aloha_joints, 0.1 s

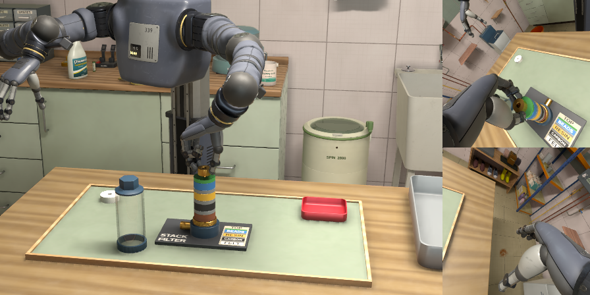R joints 81 15 -72 92 -134 94 -112, 594 6 241, 0 0 -100, 100 0 0, 96, tips 15 -12 123, 21 106 124, 4 106 125, -13 107 122, -28 104 102. L joints 92 54 -103 26 134 -103 -115, 528 541 183, 0 0 -100, -1 100 0, 26, tips 15 -27 125, 24 -68 125, 7 -68 125, -10 -40 66, -22 -39 60. Torso joints 746. Base. Camera 1605 1353 693, -77 -55 -33, -58 81 0
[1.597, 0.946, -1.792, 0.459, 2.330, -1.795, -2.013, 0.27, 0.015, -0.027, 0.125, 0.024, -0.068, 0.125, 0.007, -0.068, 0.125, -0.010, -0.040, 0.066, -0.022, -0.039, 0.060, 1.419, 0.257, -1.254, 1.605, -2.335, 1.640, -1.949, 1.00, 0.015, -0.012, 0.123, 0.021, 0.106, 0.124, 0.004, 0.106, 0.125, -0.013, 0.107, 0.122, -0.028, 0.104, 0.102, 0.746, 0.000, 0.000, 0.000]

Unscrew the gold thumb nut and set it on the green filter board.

[1.662, 1.142, -1.824, 0.797, 2.360, -1.503, -1.633, 0.09, 0.016, -0.041, 0.121, 0.023, -0.061, 0.124, 0.006, -0.061, 0.123, -0.010, -0.040, 0.063, -0.021, -0.039, 0.057, 1.414, 0.258, -1.249, 1.606, -2.339, 1.642, -1.952, 1.00, 0.015, -0.012, 0.123, 0.021, 0.106, 0.124, 0.004, 0.106, 0.125, -0.013, 0.107, 0.122, -0.028, 0.104, 0.102, 0.747, 0.000, 0.000, 0.000]
